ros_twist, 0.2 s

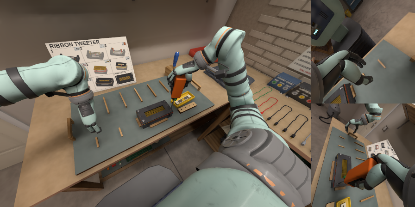R 360 -309 235, 2 1 -100, 65 76 2, 36, tips 7 14 104, 19 61 105, 4 64 105. L 412 37 138, 25 0 -97, 97 0 25, 37, tips 13 -15 104, 18 -64 105, 3 -65 106. Base. Camera 131 -43 516, 52 -37 -77, -51 -86 7

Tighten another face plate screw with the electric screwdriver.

right_twist: {linear: {x: -0.001, y: -0.003, z: 0.024}, angular: {x: 0.00, y: 0.01, z: 0.50}}
right_gripper: {position: 0.021}
right_thumb: {thumb_x: 0.011, thumb_y: -0.001, thumb_z: 0.000}
right_index: {index_x: 0.000, index_y: 0.000, index_z: 0.000}
right_middle: {middle_x: 0.000, middle_y: 0.000, middle_z: 0.000}
left_twist: {linear: {x: 0.000, y: 0.000, z: 0.000}, angular: {x: 0.00, y: 0.00, z: 0.00}}
left_gripper: {position: 0.037}
left_thumb: {thumb_x: 0.000, thumb_y: 0.000, thumb_z: 0.000}
left_index: {index_x: 0.000, index_y: 0.000, index_z: 0.000}
left_middle: {middle_x: 0.000, middle_y: 0.000, middle_z: 0.000}
cmd_vel: {linear: {x: 0.000, y: 0.000}, angular: {z: 0.00}}
